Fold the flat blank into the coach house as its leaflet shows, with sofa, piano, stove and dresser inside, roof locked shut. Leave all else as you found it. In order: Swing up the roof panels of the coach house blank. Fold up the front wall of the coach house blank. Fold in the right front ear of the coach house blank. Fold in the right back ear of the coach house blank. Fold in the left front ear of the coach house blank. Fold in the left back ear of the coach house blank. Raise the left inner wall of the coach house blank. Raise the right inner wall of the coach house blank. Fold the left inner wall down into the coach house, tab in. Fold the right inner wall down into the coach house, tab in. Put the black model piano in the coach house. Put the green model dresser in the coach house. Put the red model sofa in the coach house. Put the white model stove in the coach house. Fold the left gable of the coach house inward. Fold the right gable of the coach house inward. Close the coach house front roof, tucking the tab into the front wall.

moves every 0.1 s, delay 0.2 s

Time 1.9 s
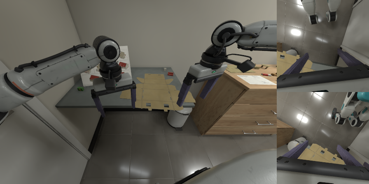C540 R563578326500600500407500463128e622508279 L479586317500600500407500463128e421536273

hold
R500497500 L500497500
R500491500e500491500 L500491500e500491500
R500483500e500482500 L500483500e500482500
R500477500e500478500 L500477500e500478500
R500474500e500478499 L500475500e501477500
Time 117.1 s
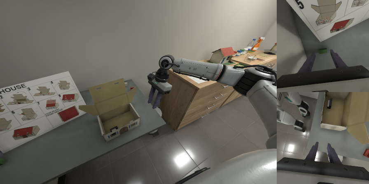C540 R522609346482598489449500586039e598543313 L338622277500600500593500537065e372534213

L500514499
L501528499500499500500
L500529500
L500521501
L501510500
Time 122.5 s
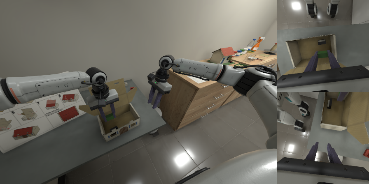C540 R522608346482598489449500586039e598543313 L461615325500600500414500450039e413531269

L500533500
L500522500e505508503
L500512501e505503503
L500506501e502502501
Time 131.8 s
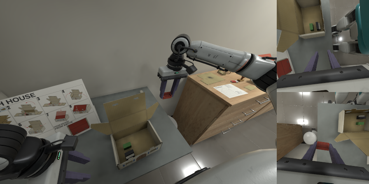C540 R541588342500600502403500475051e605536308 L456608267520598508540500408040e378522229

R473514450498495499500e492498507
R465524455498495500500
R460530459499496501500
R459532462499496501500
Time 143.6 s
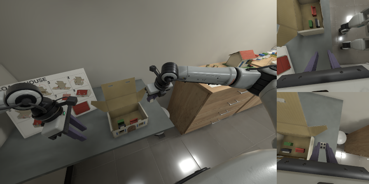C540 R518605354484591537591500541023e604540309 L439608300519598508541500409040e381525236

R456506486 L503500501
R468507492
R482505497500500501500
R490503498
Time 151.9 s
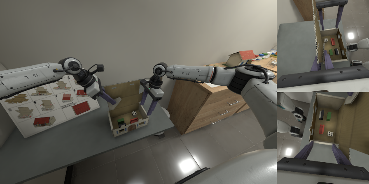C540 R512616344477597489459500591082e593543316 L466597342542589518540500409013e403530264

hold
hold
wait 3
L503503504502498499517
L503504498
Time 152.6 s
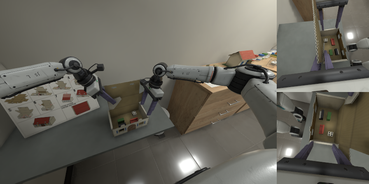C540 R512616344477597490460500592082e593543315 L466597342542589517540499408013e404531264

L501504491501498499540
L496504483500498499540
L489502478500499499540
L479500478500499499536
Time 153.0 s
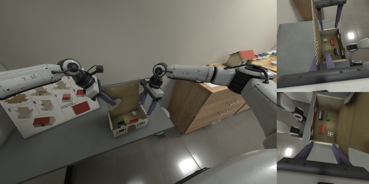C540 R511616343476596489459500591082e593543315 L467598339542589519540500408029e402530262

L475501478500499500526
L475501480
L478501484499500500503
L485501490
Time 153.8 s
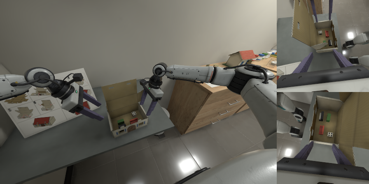C540 R511616343476596489459500591082e593543315 L452598325543588520542500409088e387530247

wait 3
L500501501
hold
hold
L504509498498500504500
R501506499 L508519494496501508497
R503501498 L513530491495501511500e518494520
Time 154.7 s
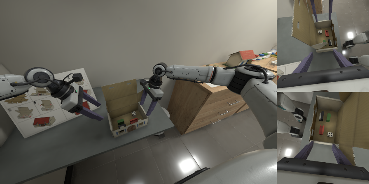C540 R511616343476596489459500591082e593543315 L452598325543588520542500409088e386530247

R506495498 L515537490495500513500e523495524
R515490504 L512532493496500510500e520500520
R522488513501500500482 L508524496498500505500
R522489522501500502500 L503515499
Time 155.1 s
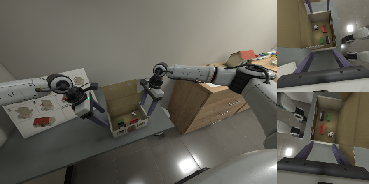C540 R512615342476597489459500591082e594543314 L457611321528595513541500409085e394528254

R516490528501501503460 L500508499
R508493532502501504460 L500508499
R501494534503501506460
R497495535503502506465
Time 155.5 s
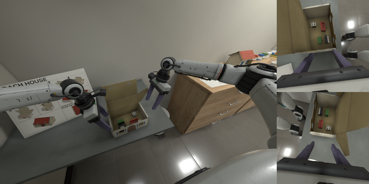C540 R521610352474596490459498591064e598541313 L459616321525596512541500409085e396529258

R494496536503502505460
R486499536502501503460
R477502533501500501474
R471502518
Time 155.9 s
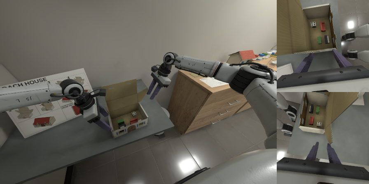C540 R520608367465594495462491592026e594542315 L459616321525596511541500409085e396530257

R473502500501500500509
R490499486500501501500
R507497478498500501531e522497493
R509494480495499503500e518497494 L500508499
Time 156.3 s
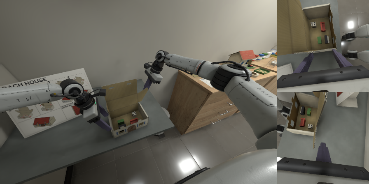C540 R509608374464593495461490592000e581543320 L459616321525596511541500409085e396529257

R503493485492499504540e506499498
R497493486490498504500 L500508499499500501500
R493492484490498503513
R487491482494499502500
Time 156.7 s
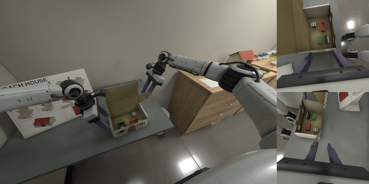C540 R511606366461591489461495592050e587543318 L459616321525596511541500409085e396530258

R482490481498499501497
R480490482
R478492484500500501484
R476495487
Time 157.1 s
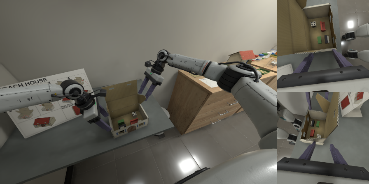C540 R506602358458589480460502591063e586543318 L459616321525596511540500408085e397530258

R475496490501500501472
R477498494
R480500498500500500481
R485502502
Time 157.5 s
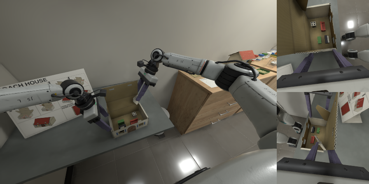C540 R496599352457588481460500591030e584542319 L459616321525596511540500408085e397530258

R488502504500500501492
R490503505500500501500
R491502505
hold
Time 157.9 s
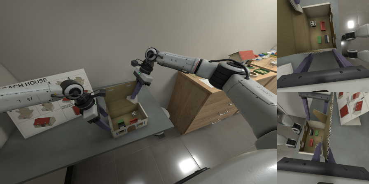C540 R490598352458589481459500591014e578542321 L458617321524596511542500409085e396530258

R493503503
hold
hold
hold
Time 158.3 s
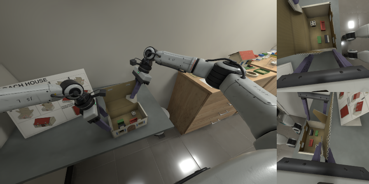C540 R489598353459589479458502591014e576541321 L458616321524596511542500409085e396530258

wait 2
R495503502501502502510
R497502498501503502507
R499500495501503501513
R501491496503502497500
R500479499505501492500
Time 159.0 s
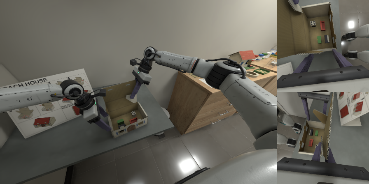C540 R489598352458589480458501591023e577541321 L459616321524596512542500409085e396530258

R494471499506500486504e474469504
R488469499508500481500
R485471498509501479495
R486476498509501480493
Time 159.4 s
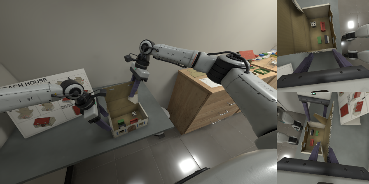C540 R488590351469594486459500591027e573534321 L459616321524596511541500409085e396530258

R489485499506500485500
R493493499504500491500
R497498500502500496500
hold
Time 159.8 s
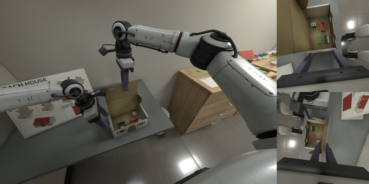C540 R482579349498600499460500591020e551520320 L459616321525596512541500409085e397530258

hold
hold
hold
R500502501
R499503502
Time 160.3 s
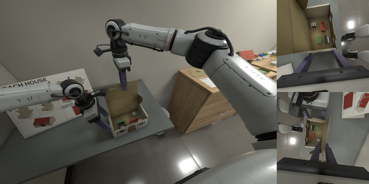C540 R481578349500600500460500592020e550520319 L459616321525596511541500409085e397530258

hold
hold
hold
R501501499502500501480
R501501498503499501500
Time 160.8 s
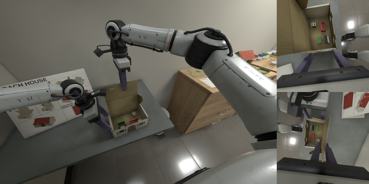C540 R481579350500600500460500592020e549520319 L459616321525596511541500409085e397530258

R502500499504499502500
R502501498505500502500
R503502495510500504500
R505503491516500507500
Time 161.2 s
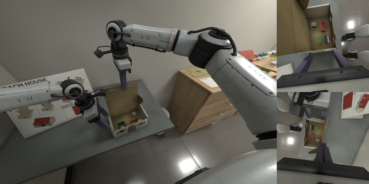C540 R482579349498600504459495591002e553520320 L459616321525596512541500409085e397530258

R506505489522500510500
R506507490527500511500
R506511491529500512500
R506513492530500512500
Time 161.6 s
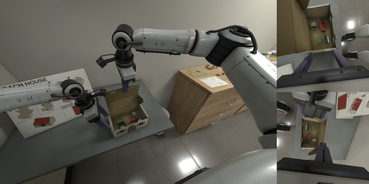C540 R484580345488595528461469587002e567518320 L459616321525596512541500409085e397530258

R505516494529500512500
R504517496527500511500
R502514498521500509500e486521506
R501510501514500506500
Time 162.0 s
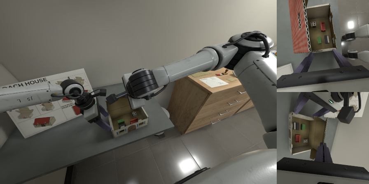C540 R486584340470568567472427562002e575522319 L459616321525596512541500409085e397530258

R498509501509500504500e484504503
R498509500508500504500e463472498
R500507499507500503500e453456493
R501505499504500501510e460464490
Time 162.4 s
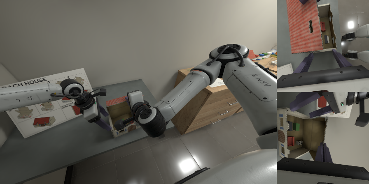C540 R486588338463544582482410541002e569529321 L459616321525596512541500409085e396530258

R503501497498501498506e483473491
R504499493491501495511e506476492
R506500490485501493500e519476491
R507504487482500492516e523478490
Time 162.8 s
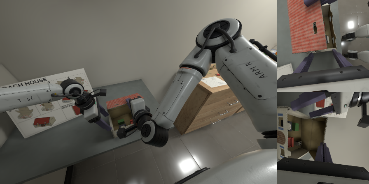C540 R487589337462538584485408535002e554513318 L459616321525596512541500409085e397530258

R508511484481500491500
R508513483483500492506
R508518481485500494500
R508523481488500495503
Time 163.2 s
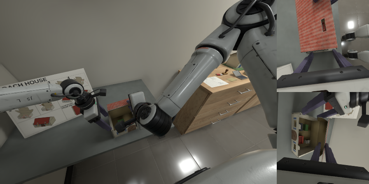C540 R490590330467561572475421556018e563504314 L459616321525596512541500409085e397530258

R507527483491500496500
R506528486494500497500e490512506
R504528490e487515507
R503528493e487519509
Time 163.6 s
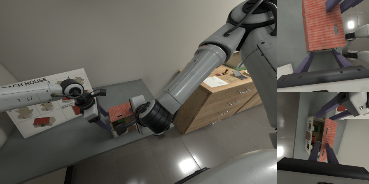C540 R494600322473576560469435569028e564506315 L459616321525596512541500409085e397530258

R502523496499500500500
R501517499
R500511501
R500508502
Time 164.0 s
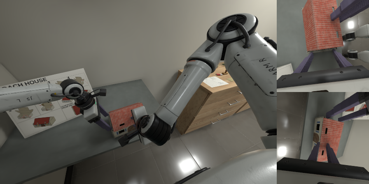C540 R496611318474577558468437571029e559513318 L459616321525596512541500409085e397530258

R499506503501500500500
R498504505503500501500
R498502506503500501500
R498501505503500502500
